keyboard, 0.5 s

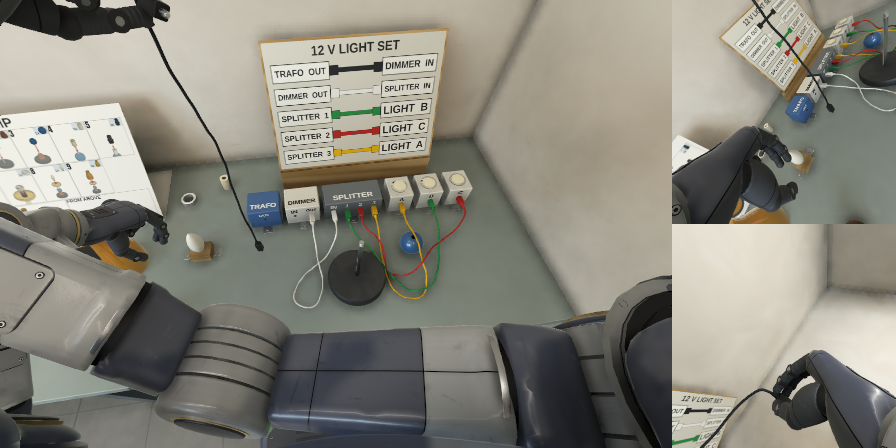R -165 105 294, 54 54 65, 35 -84 42, 6, tips 15 35 124, 24 54 125, 7 57 126, -10 42 56, -22 42 51. L -354 507 281, 0 100 -1, -42 0 -91, 27, tips 14 -26 125, 23 -68 125, 6 -68 125, -10 -40 66, -21 -39 59. Base. Camera 689, 0 84 55, 100 0 0

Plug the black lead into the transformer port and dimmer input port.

R> x6
